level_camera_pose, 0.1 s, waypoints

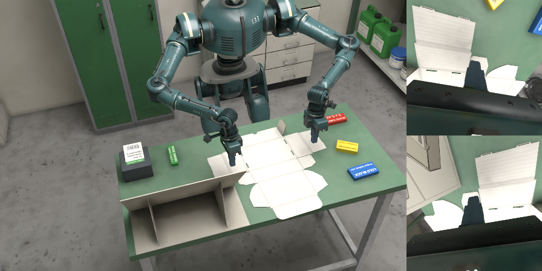R 38 1220 1075, 6 99 -16, -29 17 94, 0. L 376 1220 1182, 3 99 -15, 30 -16 -94, 0. Base. Camera 2122, -4 70 71, 100 6 0
R509805519506599484471517594000 L594805546503599485530484406000 B500500500

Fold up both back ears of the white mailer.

R510805515507599484471517594000 L596805543504599485530484406000
